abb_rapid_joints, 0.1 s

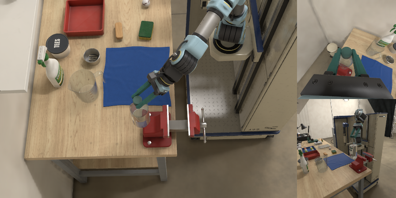R joints 17 5 -19 99 -39 39 -124, 585 -543 360, 29 -71 -64, -93 -38 0, 33. Torso joints 643. Camera 1110 -425 1612, -39 -6 -92, 1 100 -6
MoveAbsJ [16.6,4.7,-18.9,98.9,-39.1,38.5,-124.0], vmax, fine, tool0;
g_MoveTo 33.5;
Set_torso [642.8];

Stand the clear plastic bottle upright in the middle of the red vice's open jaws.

MoveAbsJ [12.2,0.0,-15.8,104.2,-45.5,42.7,-115.4], vmax, fine, tool0;
g_MoveTo 0.2;
